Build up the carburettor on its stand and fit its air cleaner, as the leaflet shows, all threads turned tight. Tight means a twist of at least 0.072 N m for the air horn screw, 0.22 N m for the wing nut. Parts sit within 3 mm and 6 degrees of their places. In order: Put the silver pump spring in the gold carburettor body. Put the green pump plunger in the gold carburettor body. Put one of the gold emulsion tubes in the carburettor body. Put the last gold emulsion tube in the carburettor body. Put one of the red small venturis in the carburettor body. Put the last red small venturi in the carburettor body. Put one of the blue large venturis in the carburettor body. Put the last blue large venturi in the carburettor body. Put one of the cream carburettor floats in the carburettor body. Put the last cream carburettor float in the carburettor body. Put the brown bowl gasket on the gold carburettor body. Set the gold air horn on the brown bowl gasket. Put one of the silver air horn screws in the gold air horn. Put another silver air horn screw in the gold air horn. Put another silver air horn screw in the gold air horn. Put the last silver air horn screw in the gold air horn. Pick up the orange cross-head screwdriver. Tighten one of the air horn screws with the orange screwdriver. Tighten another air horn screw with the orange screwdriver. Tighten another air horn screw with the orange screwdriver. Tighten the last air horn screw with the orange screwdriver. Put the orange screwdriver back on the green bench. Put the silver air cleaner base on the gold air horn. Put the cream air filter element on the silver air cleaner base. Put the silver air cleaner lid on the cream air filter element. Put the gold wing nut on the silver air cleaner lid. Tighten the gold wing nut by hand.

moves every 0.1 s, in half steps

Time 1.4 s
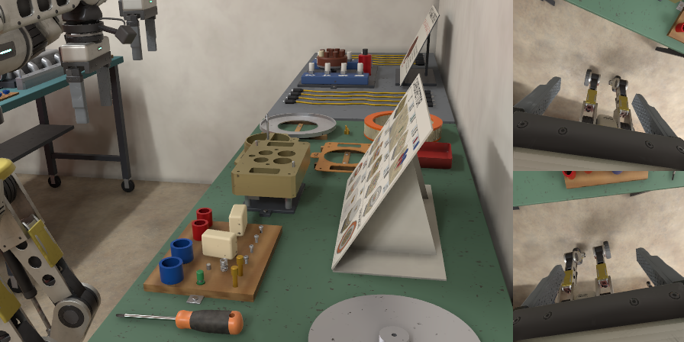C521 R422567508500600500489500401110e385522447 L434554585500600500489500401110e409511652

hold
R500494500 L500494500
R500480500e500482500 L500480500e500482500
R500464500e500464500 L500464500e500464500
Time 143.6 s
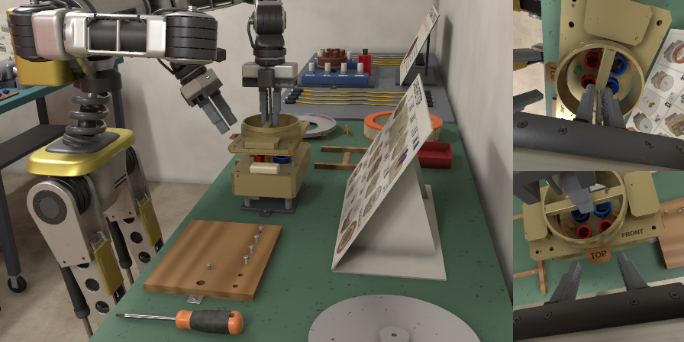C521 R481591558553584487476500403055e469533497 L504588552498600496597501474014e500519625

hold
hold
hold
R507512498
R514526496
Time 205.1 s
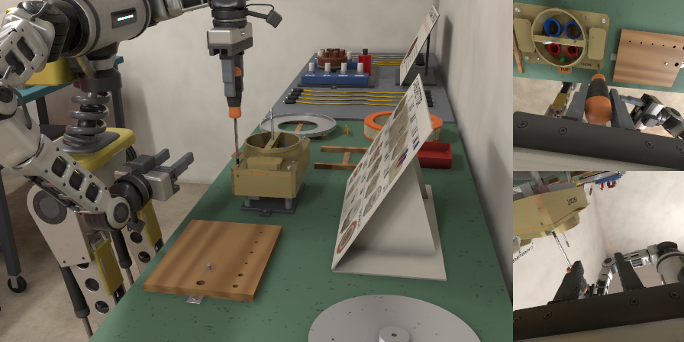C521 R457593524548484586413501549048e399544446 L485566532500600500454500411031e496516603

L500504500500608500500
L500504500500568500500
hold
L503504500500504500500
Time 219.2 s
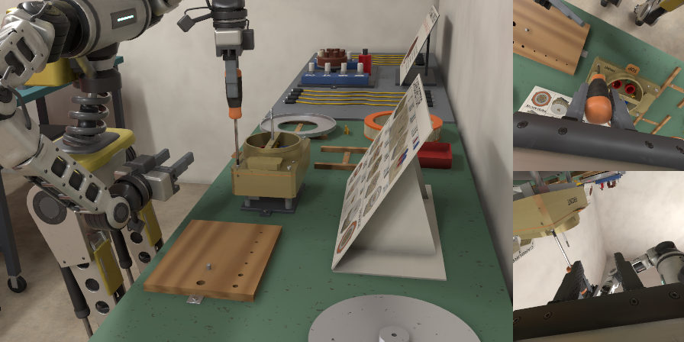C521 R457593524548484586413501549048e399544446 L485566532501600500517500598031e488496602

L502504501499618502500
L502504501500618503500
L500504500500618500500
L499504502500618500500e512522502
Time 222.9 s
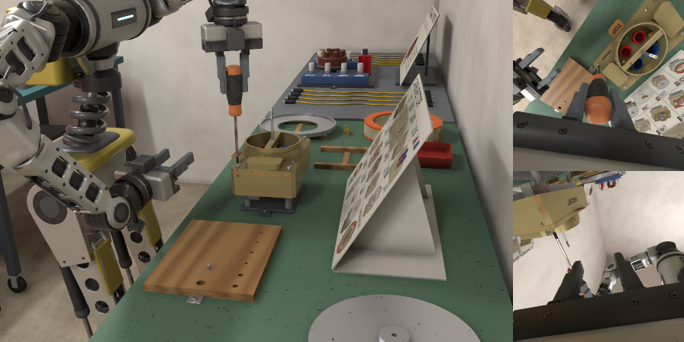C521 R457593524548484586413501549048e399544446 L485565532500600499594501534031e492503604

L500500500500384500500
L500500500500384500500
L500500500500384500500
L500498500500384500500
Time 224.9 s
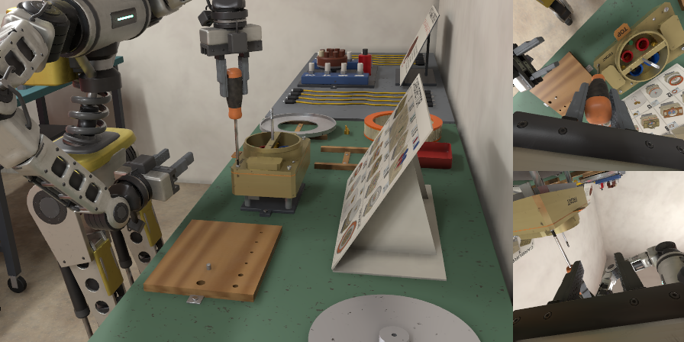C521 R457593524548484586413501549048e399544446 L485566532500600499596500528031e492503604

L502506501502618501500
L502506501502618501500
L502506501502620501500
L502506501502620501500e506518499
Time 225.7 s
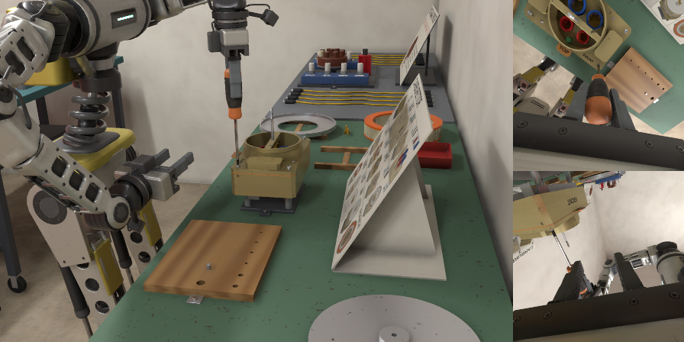C521 R457593524548484586413501549048e399544446 L485566532500600499508499400031e495512604

L500506500503618500500
L502506501501618498500
L502506501500618500500
L502506501502610501500
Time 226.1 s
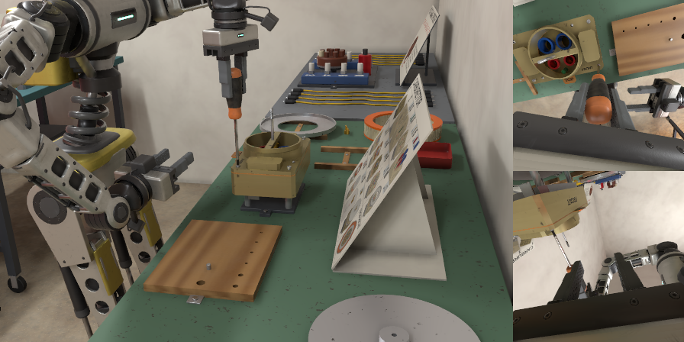C521 R457593524548484586413501549048e399544446 L485566532500600500428500430031e496516603

L502506501503570500500
L500506500501526498500
L502506501
hold
L502504501
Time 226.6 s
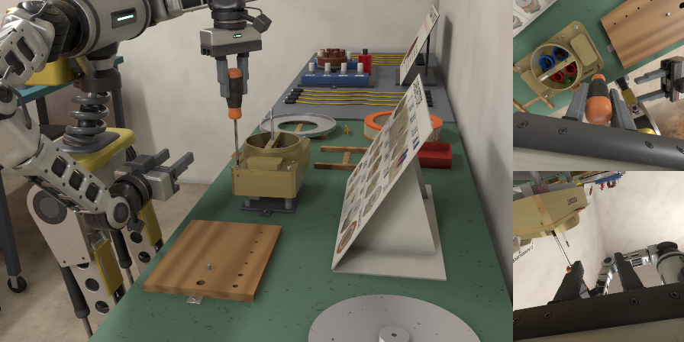C521 R457593524548484586413501549048e399544446 L485567532500600500416500446031e496517603

L502498501
L502490501500492500500
L502490501500452500500e497484500
L500496500500408500500e496480502
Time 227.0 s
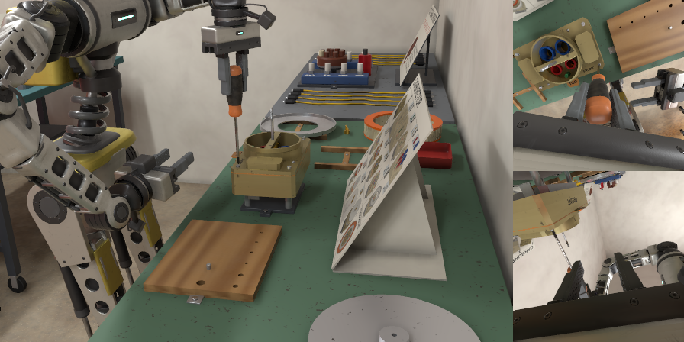C521 R457593524548484586413501549048e399544446 L485565532500600500432500426031e496515603

L500498500500388500500
L500498500500384500500
L500500500500384500500
L500500500499384502500
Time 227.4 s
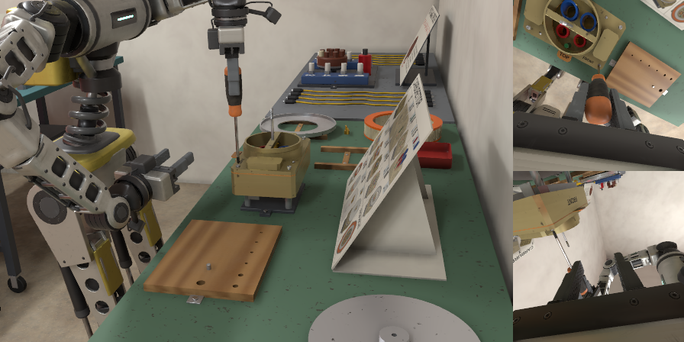C521 R457593524548484586413501549048e399544446 L485565532500600501514501401031e495512603

L500500500499384502500
L502500501500384500500
L500500500500384500500e493476502
L499498502500384500500
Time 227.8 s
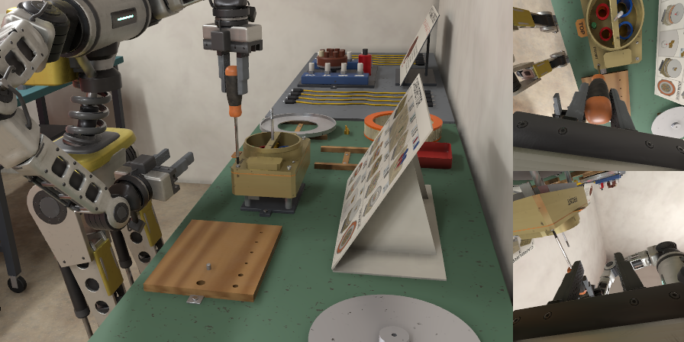C521 R457593524548484586413501549048e399544446 L485565532499600500586500448031e494508604

L499498502500384500500
L500500500500384500500
L500500500500384500500
L498500499500384500500
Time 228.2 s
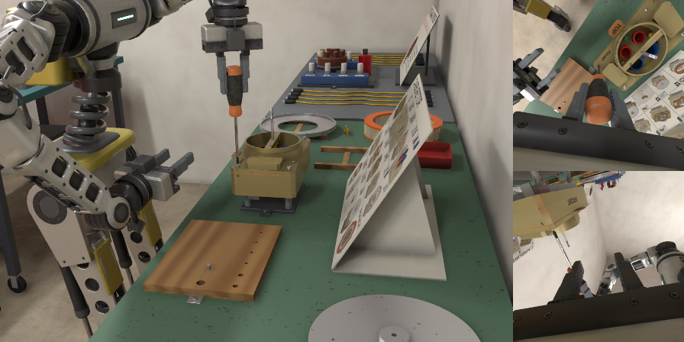C521 R457593524548484586413501549048e399544446 L485565532500600499594501534031e492503604

L498500499500384500500e484470497
L500500500500384500500
L500498500500384500500
R500500500 L500498500500384500500
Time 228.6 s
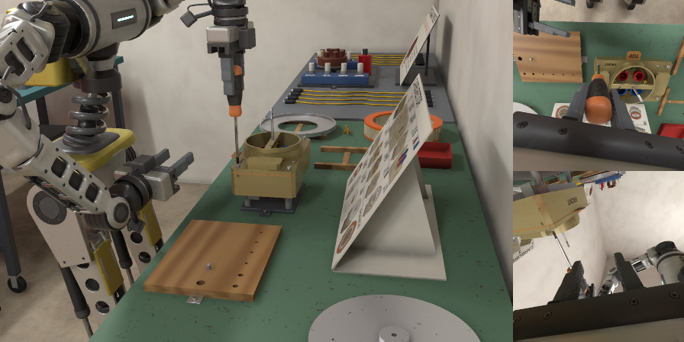C521 R457593524548484586413501549048e399544446 L485565532500600499533501594031e489497603

L500500500500384500500
L500500500500384500500
L500498500500384500500
L500498500500392500500
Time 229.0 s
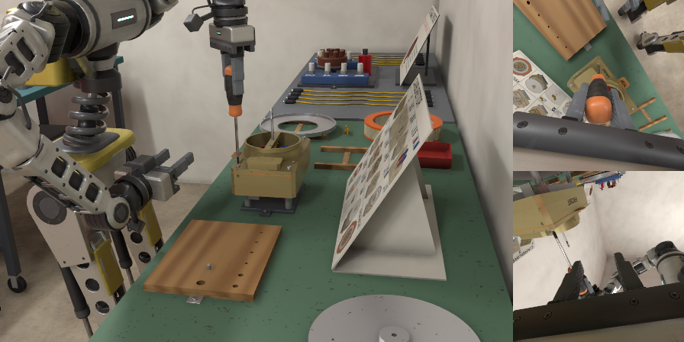C521 R457593524548484586413501549048e399544446 L485565532501600499448501586031e485491602

L500502500500434500500
L500504500500478500500
L500508500
L500514500500500500500
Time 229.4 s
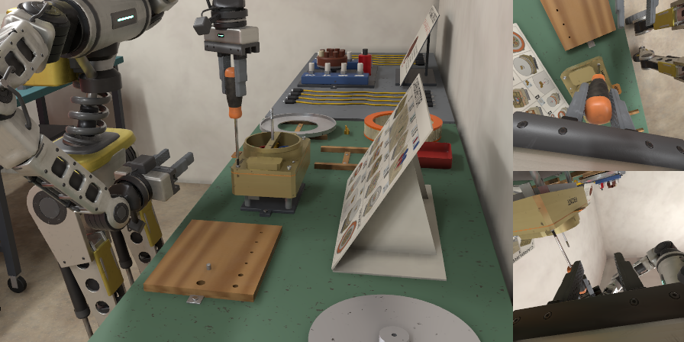C521 R457593524548484586413501549048e399544446 L485566532501600499433501574031e483490601

L500510500
hold
hold
L500508500500540500500
L500508500500578500500
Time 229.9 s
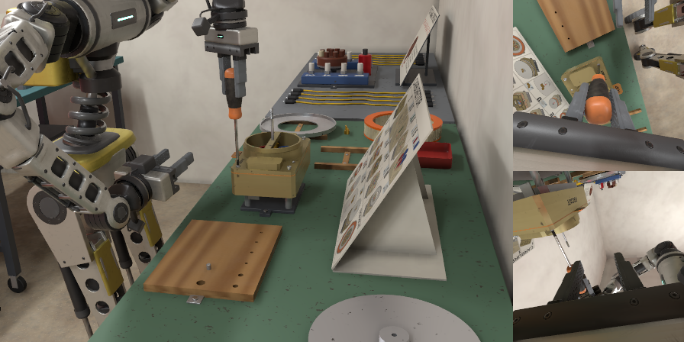C521 R456593524548484586413501549048e399544446 L485567532501600500442501581031e484491601

L502508501500590500500
L502508501500592500500e516520506
L500508500500594500500
L500508500500594500500
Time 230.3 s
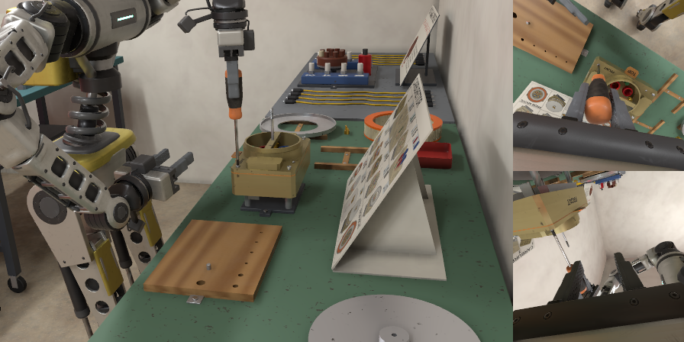C521 R456593524548484586413501549048e399544446 L485567532501600499507501600031e487495602

L502508501502592501500
L502508501502592501500
L502508501500594500500
L500508503500594500500
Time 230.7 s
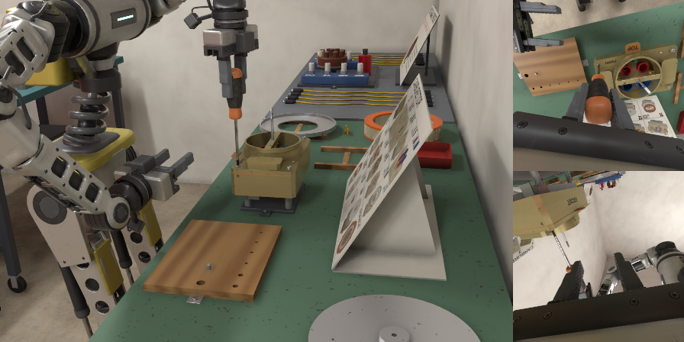C521 R456593524548484586413501549048e399544446 L485567532500600499569501572031e491500603

L500508503500594500500
L500508500502590501500
L500508500502570501500
L499508502500548500500
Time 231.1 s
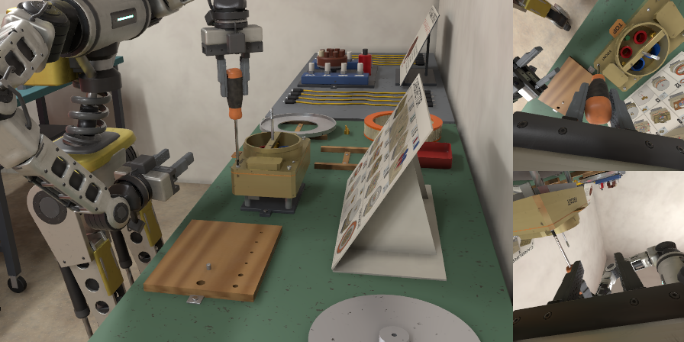C521 R457593524548484586413501549048e399544446 L485567532500600499598501521031e492504604

L500500500500482500500
hold
hold
hold
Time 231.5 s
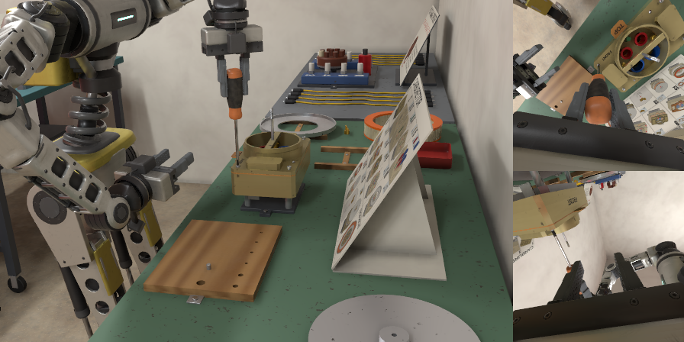C521 R457593524548484586413501549048e399544446 L485567532500600499596500528031e492504604

hold
L500490500
L500480500
L500472500
L500470500500494500500
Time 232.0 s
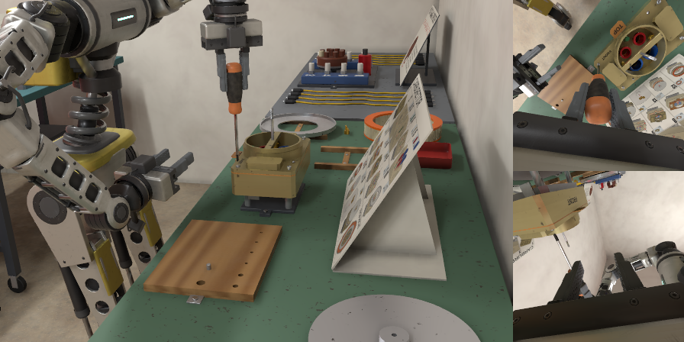C521 R457593524548484586413501549048e399544446 L485563532500600499596501528031e492502604

L503472500500456500500
L506476499500416500500
L519486495500400500500
L534494489500398500500
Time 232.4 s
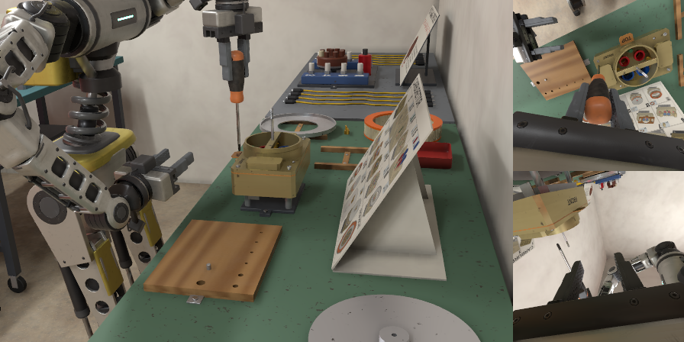C521 R457593524548484586413501549048e399544446 L487558531500600499569501573031e490498604

L547500487500396500500e487486484
L550502487500396500500
L551502488500396500500
L553502486500396500500
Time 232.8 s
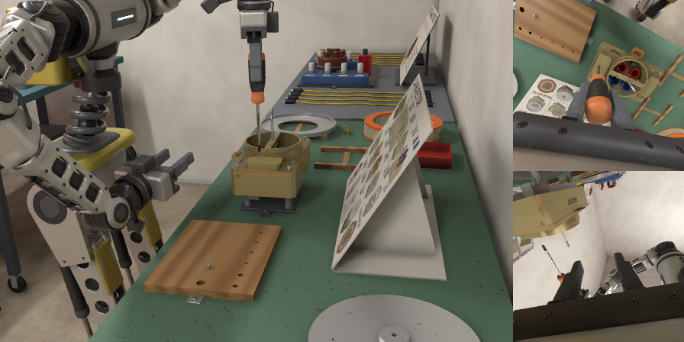C521 R457593524548484586413501549048e399544446 L498558529500600499496501600031e487496600

L553502486500396500500
L550502487500398500500
L543504489500398500500
L535508492501404498500
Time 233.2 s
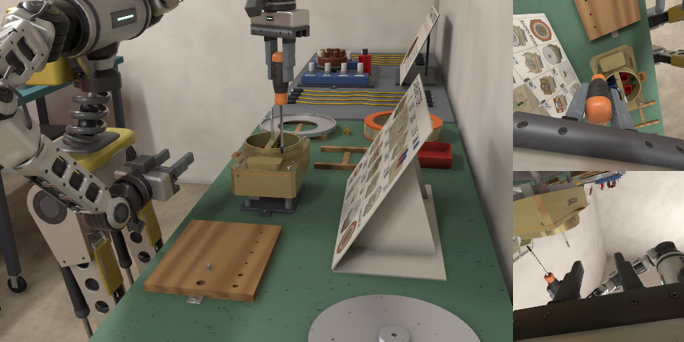C521 R457593524548484586413501549048e399544446 L509559526500600500426500567031e485498594

L519514495501440498500
L507516498498480499500
L500510500
L500504500500500500500
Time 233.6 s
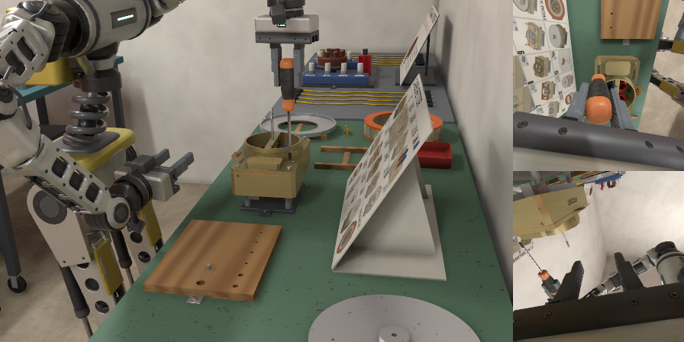C521 R457593524548484586413501549048e399544446 L512562525501600500411501545031e485500592

L500500500
hold
L500500500
L498508499
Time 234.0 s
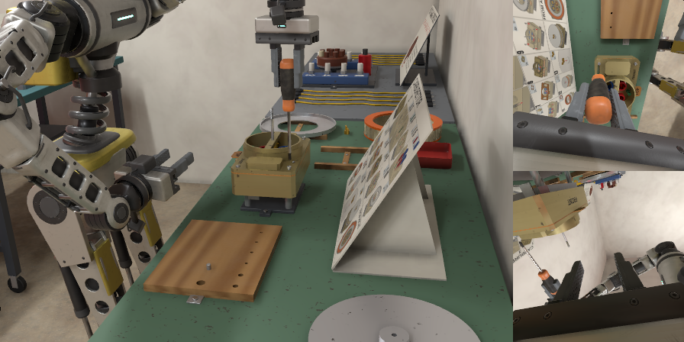C521 R457593524548484586413501549048e399544446 L512562525501600500411501545031e485500592

L497518500502500501500
L497520500
L500516500
L500508500
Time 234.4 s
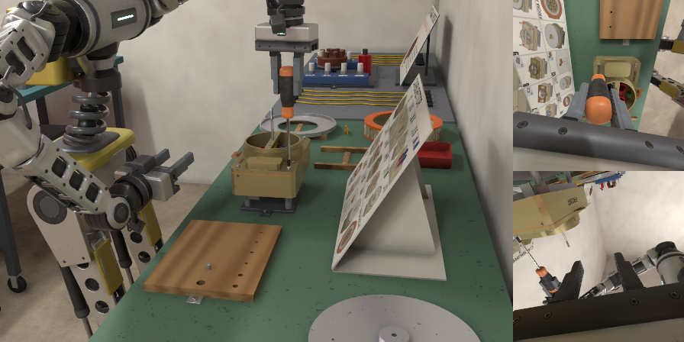C521 R457593524548484586413501549048e399544446 L511566525500600500411500545031e486501592

hold
hold
L500502500500550500500
L500504500500598500500
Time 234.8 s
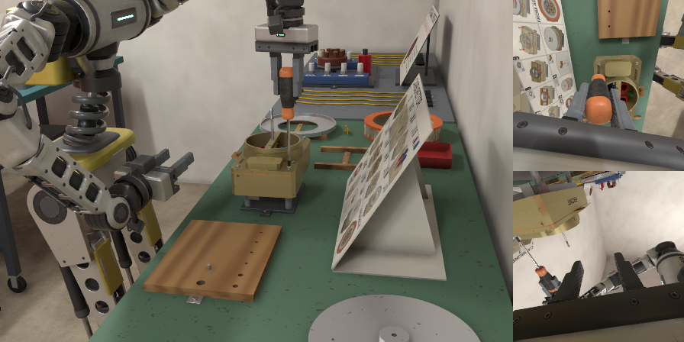C521 R457593524548484586413501549048e399544446 L511566525500600500419500558031e486502592

L501504498500614500500
L501504498500616500500
L500504500500616500500
L500504500500616500500
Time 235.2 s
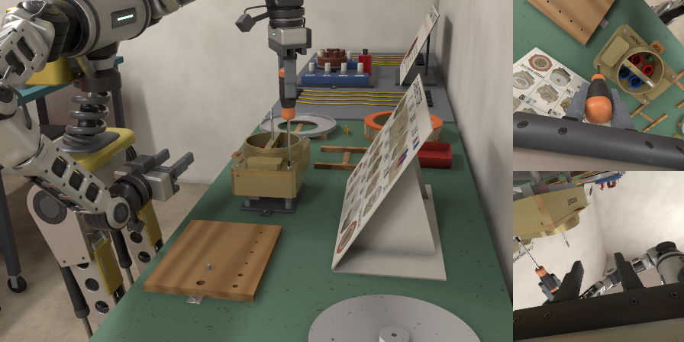C521 R457593524548484586413501549048e399544446 L511566525501600500492500600031e488505593

L500504500500618500500e505508504
L501504498500618500500
L501504498500616500500
L502504501500616500500
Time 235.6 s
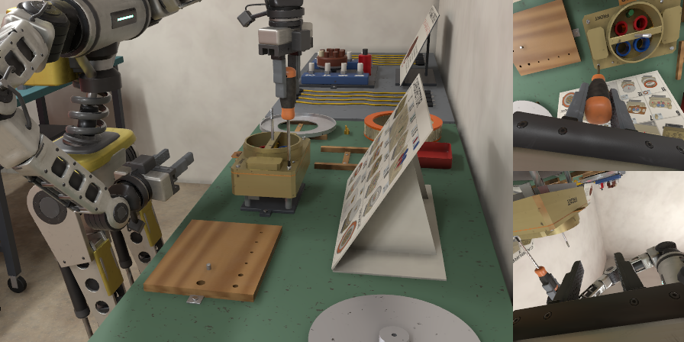C521 R456593524548484586413501549048e399544446 L511566525500600500573500569031e489508594

L502504501499616502500
L501504498499616502500
L501504498500618500500
L500504500500618500500
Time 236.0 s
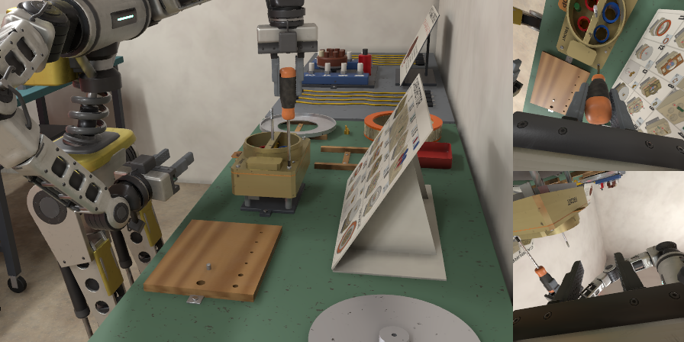C521 R457593524548484586413501549048e399544446 L511566525500600500599500487031e491511594

L500504500499616502500
L501504498499616502500
L501504498499616502500
L500504500500616500500
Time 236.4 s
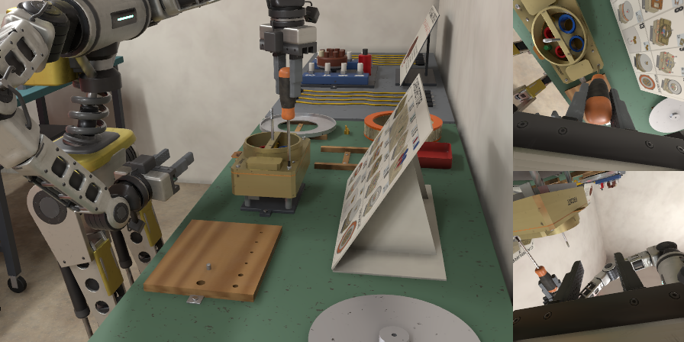C521 R457593524548484586413501549048e399544446 L512566525499600500553500415031e491513594

L500504500500616500500
L501504498499618502500
L501504498499618502500
L498504499500608500500
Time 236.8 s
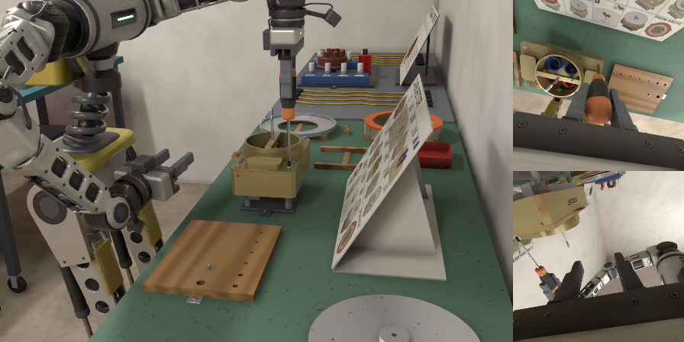C521 R457593524548484586413501549048e399544446 L512566525499600500467500406031e492515594

L498504499500566500500
L500504500500524500500
hold
hold
